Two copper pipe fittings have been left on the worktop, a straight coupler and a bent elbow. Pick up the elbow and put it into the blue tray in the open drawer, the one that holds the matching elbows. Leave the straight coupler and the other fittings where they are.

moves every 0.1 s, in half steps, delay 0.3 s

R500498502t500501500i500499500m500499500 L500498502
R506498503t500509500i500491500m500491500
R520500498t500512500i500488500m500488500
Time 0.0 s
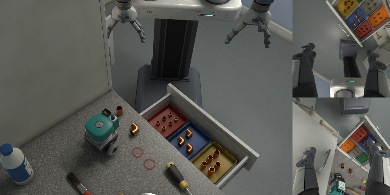C551 R484706494500600500600500495126t500425646i512574647m488574647e489654516 L602692474500600500400500504126t500575645i512426647m488426647e600642497

R543504488498500500500t500511500i500489500m500489500
R560508479496500500500t500508499i500490499m500490499
R570514464494500497500t500507500i500489500m500489500
R568520442492500497500t500506500i500489500m500489500
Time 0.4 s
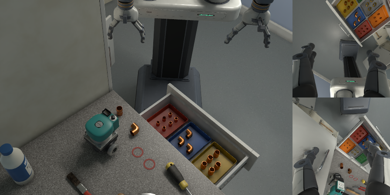C551 R486706494500600500600500495112t500435646i512564647m488564647e490654516 L602692474500600500400500504126t500575645i512426647m488426647e599642497

R555526423492500497500t500506500i500488500m500488500
R538530409490500497500t500507500i500490500m500490500
R521530403490500497500t500508500i500496500m500496500
R507530402488500497500t500508500i500497500m500497500
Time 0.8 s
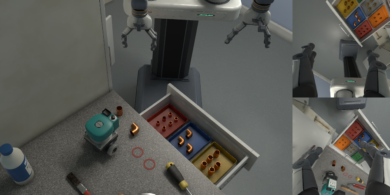C551 R501711481501600496600499495089t500444646i512550647m488550647e502658508 L602692474500600500400500504126t500575645i512426647m488426647e599642497

R497530401488500497500t500502500i500499500m500499500
R489530401488500497500t500507500i500490499m500490499
R485530400488498497500t500501500i500499500m500499500
R483532402488498497500t500504500
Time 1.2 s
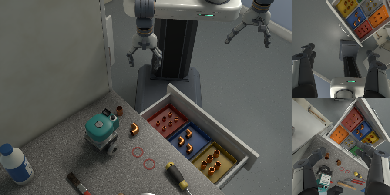C551 R504717463502599490600497496076t500452646i512545647m488545647e504662495 L602692474500600500400500504126t500575645i512426647m488426647e599642497

R483534404490500499500
R483534404490500499500
R482538406492500499500
R482544408494500497500
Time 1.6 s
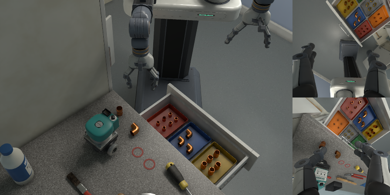C551 R501725439505598482600495497070t500455646i512542647m488542647e499669474 L602692474500600500400500504126t500575645i512426647m488426647e600642497

R487548419
R490548435
R494540457
R496532478
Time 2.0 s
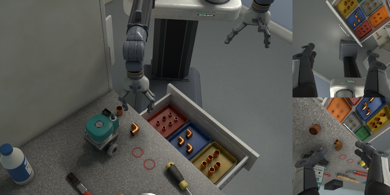C551 R498735419506598479600493497070t500456646i512543647m488543647e496677457 L602692474500600500400500504126t500575645i512426647m488426647e599642497

R499518494
R500506500
hold
hold
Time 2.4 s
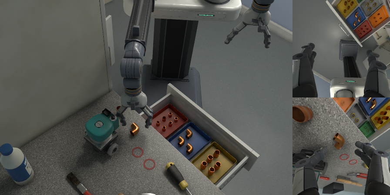C551 R497742412506598479600493497070t500456646i512543647m488543647e495684450 L602692474500600500400500504126t500575645i512426647m488426647e599642497

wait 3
R500496504
R500494504
R500494504
hold
hold
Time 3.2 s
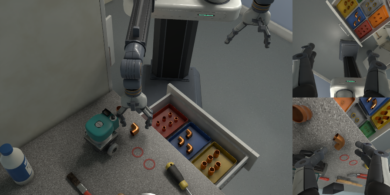C551 R497742413506597479600493497070t500456646i512543647m488543647e495684451 L602692474500600500400500504126t500575645i512426647m488426647e599642497

Rt500504500i500496500m500496500
R500502502t500511500i500488500m500488500
R500506502t500511500
R500508502t500501500i500499500m500499500
R500508502498502502500t500505499i500496499m500496499
R498508502t500502500i500499500m500499500
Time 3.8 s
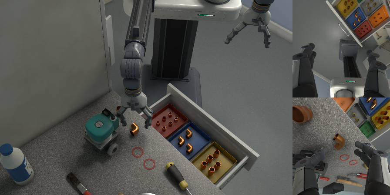C551 R497743413506597479600493497058t500462646i512537647m488537647e495685451 L602692474500600500400500504126t500575645i512426647m488426647e599642497

R500508504t500507499i500495499m500495499
R500508502t500508498i500494499m500494499
R500508502t500501500i500499500m500499500
R500508502t500504500i500497500m500497500
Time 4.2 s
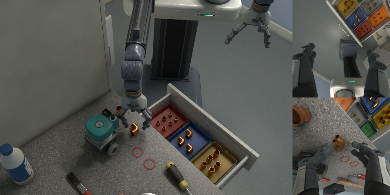C551 R497745413505597478600494496049t500467646i512533647m488533647e495687451 L602692474500600500400500504126t500575645i512426647m488426647e599642497

R500508502t500497501i500501501m500501501
R500508502
R500508502
R500508502
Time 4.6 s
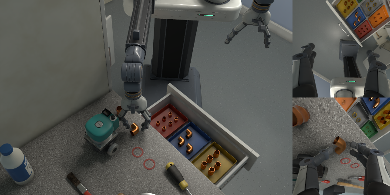C551 R496747413505597478600494496042t500471645i512530646m488530646e495688451 L602692474500600500400500504126t500575645i512426647m488426647e599642497

R500508502
R500506502
R500506502
R500508502
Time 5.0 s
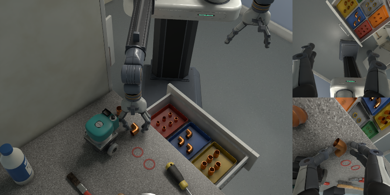C551 R496750413505597478600494496044t500469645i512530647m488530647e495691451 L602692474500600500400500504126t500575645i512426647m488426647e599642497

R500496502
R502496502
hold
hold
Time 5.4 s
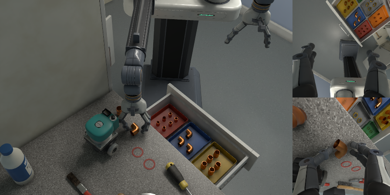C551 R496751413504597477600495496044t500470645i512530647m488530647e495691451 L602692474500600500400500504126t500575645i512426647m488426647e599642497

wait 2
R500496502
Rt500504500i500495500m500495500
Rt500505500
Ri500495500m500495500
Rt500505500i500495500m500495500
Rt500505500i500495500m500495500
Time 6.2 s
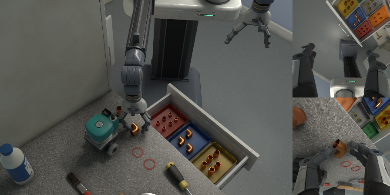C551 R497750413505597478600494496041t500470645i512528647m488528647e495691451 L602692474500600500400500504126t500575645i512426647m488426647e599642497

Rt500505500i500495500m500495500
R500496502t500505500i500495500m500495500
Rt500505500i500495500m500494500
Rt500501500i500499500m500499500
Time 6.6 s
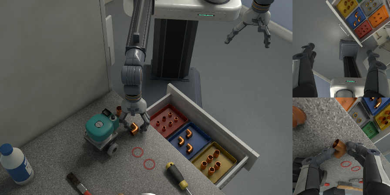C551 R496750413505597478600494496031t500475645i512523647m488523647e495691451 L602692474500600500400500504126t500575645i512426647m488426647e599642497

Rt500504498i500497498m500497498
Rt500507497i500495498m500495498
Rt500509497i500493498m500493498
R500496502m500494498
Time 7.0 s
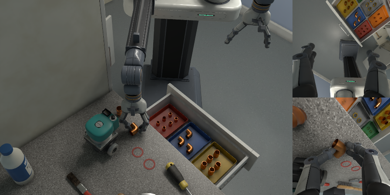C551 R496750413505597478600494496025t500478646i512520647m488520647e495691451 L602692474500600500400500504126t500575645i512426647m488426647e599642497

R500488502m500494498
R500480504
R501470506m500494498
R503462508
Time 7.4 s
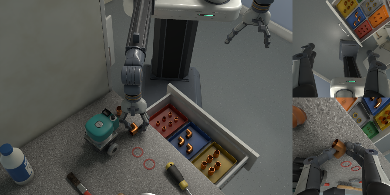C551 R496750413505597478600494496024t500479645i512520647m488520647e495691451 L602692474500600500400500504126t500575645i512426647m488426647e599642497

R505458510
R507462513
R507470515
R505480512
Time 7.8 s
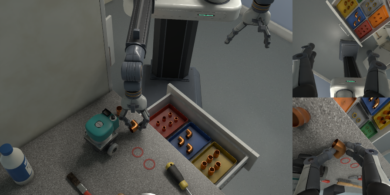C551 R497745413505597478600494496023t500479645i512519647m488519646e495687452 L602692474500600500400500504126t500575645i512426647m488426647e599642497

R503488506
hold
hold
hold
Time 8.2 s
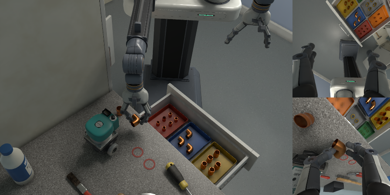C551 R498739416505597478600494496023t500479645i512519647m488519646e496682454 L602692474500600500400500504126t500575645i512426647m488426647e599642497

R511496507
R527496514500498500500
R550500523
R566506528502496500500
R583518536502496500500
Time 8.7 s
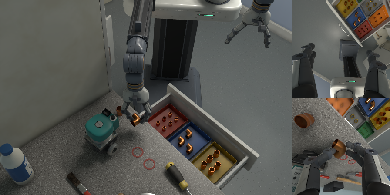C551 R499739416505597478600494496023t500479645i512519647m488519646e497681455 L602692474500600500400500504126t500575645i512426647m488426647e599642497

R589530538502494500500
R591542540502494500500
R587550538504494500500
R583558536504494500500
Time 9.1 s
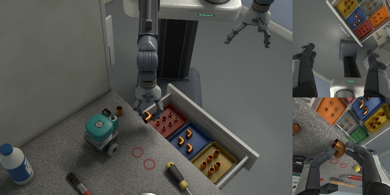C551 R512741421505598479600494499023t500479645i512519647m488519646e508683459 L602692474500600500400500504126t500575645i512426647m488426647e599642497

R577566533502492500500
R573572533502492500500
R570574530502492500500
R566578528502492500500
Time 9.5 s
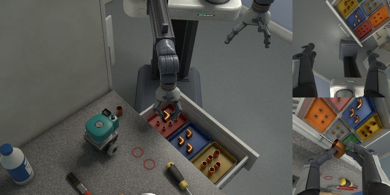C551 R532754430505598481600495503023t500479645i512519647m488519646e527695467 L602692474500600500400500504126t500575645i512426647m488426647e599642497

R564580528502494500500
R562582528502494500500
R558584527502494500500
R554586525502494500500
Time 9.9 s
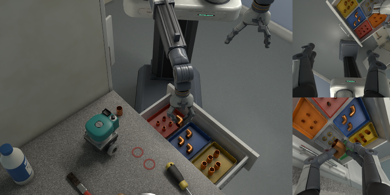C551 R545768435506598483600496509023t500479645i512519647m488519646e536706470 L602692474500600500400500504126t500575645i512426647m488426647e599642497

R554588523502496500500
R550590523
R544590520
R535584517
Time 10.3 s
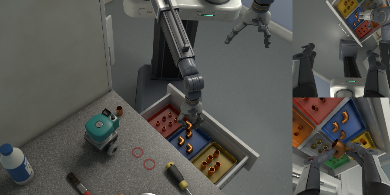C551 R558787440506599485599496513023t500479645i512519647m488519646e547721473 L602692474500600500400500504126t500575645i512426647m488426647e599642497

R523574512
R511554507
R504534504
R500514502
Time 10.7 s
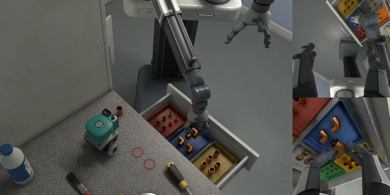C551 R567806444506599485599496513023t500479645i512519647m488519646e555738475 L602692474500600500400500504126t500575645i512426647m488426647e599642497

R500502502
hold
hold
hold
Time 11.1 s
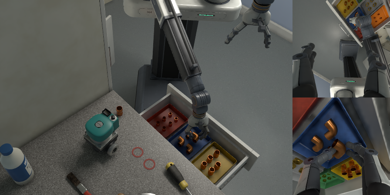C551 R569815445506599485599496513023t500479645i512519647m488519646e556745475 L602692474500600500400500504126t500575645i512426647m488426647e599642497

R500498500498498500500
R502502500498494498500
R504506500496492498500
R504508498496492498500
R504508498496492500500
R502508500
R500508502498498500500
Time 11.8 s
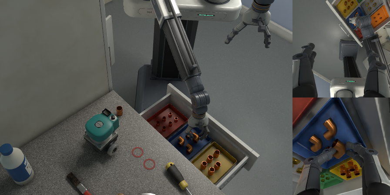C551 R569816445508598484598495517023t500479645i512519647m488519646e556746476 L602692474500600500400500504126t500575645i512426647m488426647e599642497

R500508500
R500508500
R500508502
R500508502
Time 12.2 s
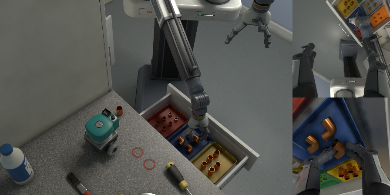C551 R570818444508598483598495520023t500479645i512519647m488519646e556749476 L602692474500600500400500504126t500575645i512426647m488426647e599642497

R500508502
R498508502
R498508502
R500508502
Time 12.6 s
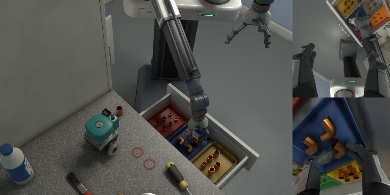C551 R570821444509598482598495520023t500479645i512519647m488519646e556751476 L602692474500600500400500504126t500575645i512426647m488426647e599642497

R500508502
R500506502
R500496502
Rt500509497i500494498m500495499
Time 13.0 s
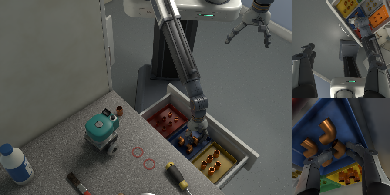C551 R570823444509598483598495520023t500479645i512519647m488519646e556753476 L602692474500600500400500504126t500575645i512426647m488426647e599642497

hold
hold
hold
hold
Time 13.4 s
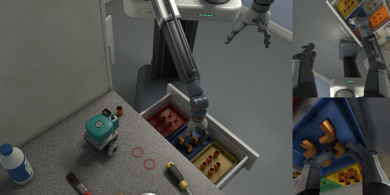C551 R570823444508598483598495520023t500479645i512519646m488519646e556753476 L602692474500600500400500504126t500575645i512426647m488426647e599642497

Rt500505499i500496499m500497499
Rt500501500i500499500m500499500
Rt500499500i500501500m500501500
Rt500497500i500503500m500503500
hold
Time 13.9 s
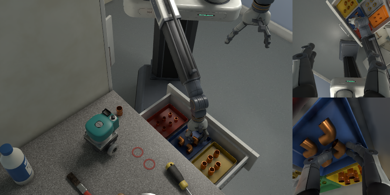C551 R570823444508598483598495520024t500479645i512519646m488520646e556753476 L602692474500600500400500504126t500575645i512426647m488426647e599642497

hold
hold
Ri500501500m500501500
R500492500
R500482500i500501500
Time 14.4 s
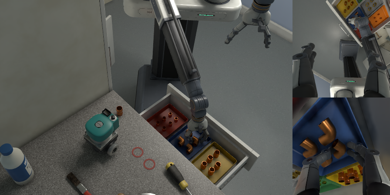C551 R570823444509598483598495520030t500476645i512522647m488523647e556753476 L602692474500600500400500504126t500575645i512426647m488426647e599642497

R500466500
R498448502
R498430502
R496410502
R492400501t500492500i500507500m500508500
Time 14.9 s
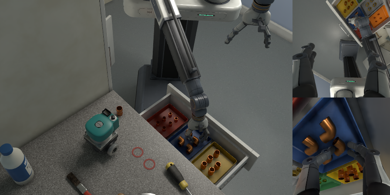C551 R570818444509598482598495520031t500476645i512523647m488523647e556747476 L602692474500600500400500504126t500575645i512426647m488426647e599642497

R488398501t500487500i500513500m500513500
R486406501
R486420501
R490438501
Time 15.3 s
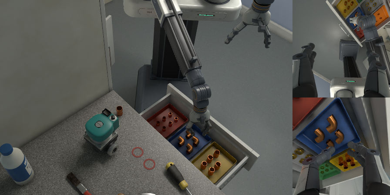C551 R569800444509598482598495520037t500472646i512526647m488526647e554730477 L602692474500600500400500504126t500575645i512426647m488426647e599642497

R492456501i500501500
R494474501
hold
hold
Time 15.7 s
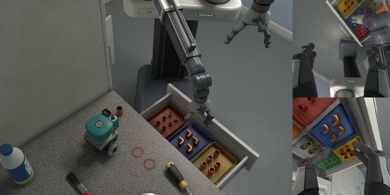C551 R567786444509598482598495520055t500463645i512536647m488536647e553721478 L602692474500600500400500504126t500575645i512426647m488426647e599642497

R500498502
hold
hold
hold
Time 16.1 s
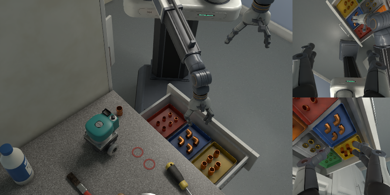C551 R566783444509598483598495520056t500463645i512536647m488536647e552718478 L602692474500600500400500504126t500575645i512426647m488426647e599642497

hold
hold
hold
hold
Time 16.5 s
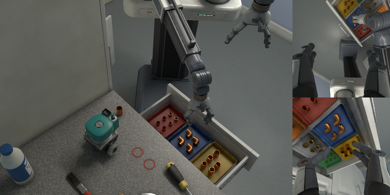C551 R566783444508598483598495520056t500463645i512536647m488536647e552718478 L602692474500600500400500504126t500575645i512426647m488426647e599642497

hold
hold
